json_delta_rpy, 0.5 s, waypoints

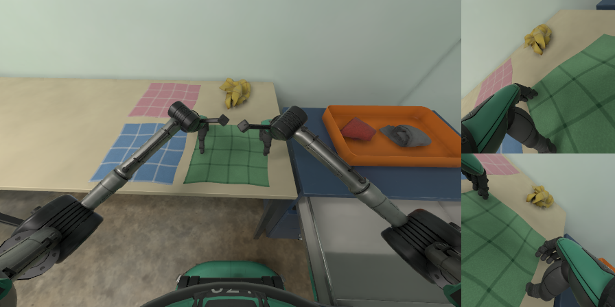R 528 -119 823, -1 0 -100, 100 -1 -1, 56, tips 15 12 124, 21 82 126, 4 82 125, -13 82 122, -27 85 109. L 580 104 796, -2 0 -100, -100 3 2, 96, tips 16 12 123, 21 -106 124, 4 -107 125, -13 -107 121, -28 -104 102. Base. Head 0 45. Camera 136 0 1284, 61 0 -79, 0 -100 0

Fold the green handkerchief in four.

{"right": {"position": {"x": 0.3, "y": 0.0, "z": -0.2}, "thumb": {"thumb_x": 0.4, "thumb_y": 0.5, "thumb_z": -0.1}, "index": {"index_x": 0.1, "index_y": -0.3, "index_z": -0.4}, "middle": {"middle_x": 0.0, "middle_y": -0.6, "middle_z": 0.0}, "ring": {"ring_x": 0.0, "ring_y": -0.5, "ring_z": 0.0}, "little": {"little_x": 0.1, "little_y": 0.1, "little_z": 0.0}}, "left": {"position": {"x": -16.7, "y": 2.9, "z": 13.8}, "rotation": {"roll": 0.0, "pitch": -0.2, "yaw": 0.5}, "grip": 0.84, "thumb": {"thumb_x": -0.6, "thumb_y": -10.8, "thumb_z": 2.0}, "index": {"index_x": -0.1, "index_y": 11.7, "index_z": 1.3}, "middle": {"middle_x": 0.1, "middle_y": 13.1, "middle_z": 0.0}, "ring": {"ring_x": 0.1, "ring_y": 12.1, "ring_z": 0.0}, "little": {"little_x": 0.0, "little_y": 7.0, "little_z": 3.8}}}
